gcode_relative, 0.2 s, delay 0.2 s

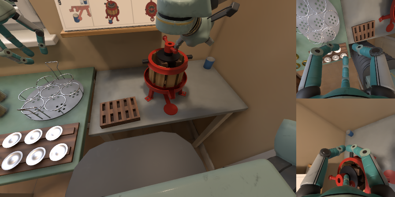R 493 -300 328, 49 -73 -48, -42 29 -86, 68, tips 0 -8 147, 8 4 147, -92 57 130. L 484 257 329, 6 -15 -99, 31 -94 16, 37, tips 0 27 146, 22 -13 146, -23 -13 146. Base. Head -11 51. Camera 99 -15 522, 61 -12 -78, -19 -98 0

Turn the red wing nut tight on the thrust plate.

T1 G91 G1 X22.8 Y12.3 Z-2.6 A0.0 B0.0 C0.0 S68.8
T1 M100 (middle) -0.4 -0.9 -0.1
T2 G91 G1 X-0.1 Y0.4 Z0.0
